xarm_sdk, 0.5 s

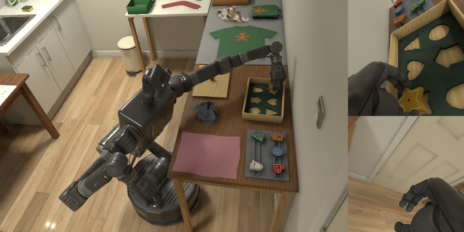R 388 -389 190, 0 0 -100, 100 8 0, 25, tips 15 26 125, 24 67 126, 6 67 125, -10 40 66, -21 39 59. L 525 600 56, 0 0 -100, -58 82 0, 38, tips 15 -20 124, 24 -73 126, 5 -72 125, -10 -42 56, -22 -42 51. Base. Camera 889 -725 1232, -47 52 -72, 82 55 -14
right.set_servo_cartesian([387.9, -388.7, 189.6, -179.9, 0.2, 94.6])
right.set_gripper_position(225)
right.move_thumb(15.1, 26.5, 125.0)
right.move_index(23.8, 67.1, 125.6)
right.move_middle(6.0, 66.8, 124.9)
right.move_ring(-10.1, 40.1, 65.6)
right.move_little(-21.0, 39.0, 59.2)
left.set_servo_cartesian([525.1, 600.3, 56.4, 179.8, -0.1, -144.6])
left.set_gripper_position(334)
left.move_thumb(15.0, -19.7, 124.3)
left.move_index(24.1, -73.0, 125.5)
left.move_middle(5.4, -71.8, 125.2)
left.move_ring(-10.5, -42.1, 55.9)
left.move_little(-22.1, -42.1, 50.8)
base.move(0.0, 0.0, 0.0)

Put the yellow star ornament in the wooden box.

right.set_servo_cartesian([388.0, -388.7, 189.6, -179.9, 0.1, 94.6])
right.set_gripper_position(226)
right.move_thumb(15.2, 27.3, 124.1)
right.move_index(23.8, 67.0, 125.6)
right.move_middle(6.0, 67.0, 125.4)
right.move_ring(-10.2, 40.2, 65.4)
right.move_little(-20.6, 39.0, 59.1)
left.set_servo_cartesian([526.5, 601.3, 34.8, 179.8, -0.1, -144.6])
left.set_gripper_position(205)
left.move_thumb(16.3, -33.1, 121.3)
left.move_index(22.1, -64.0, 123.5)
left.move_middle(6.4, -65.8, 123.2)
left.move_ring(-10.5, -43.1, 55.9)
left.move_little(-21.6, -41.7, 51.0)
base.move(0.0, -0.1, 0.0)
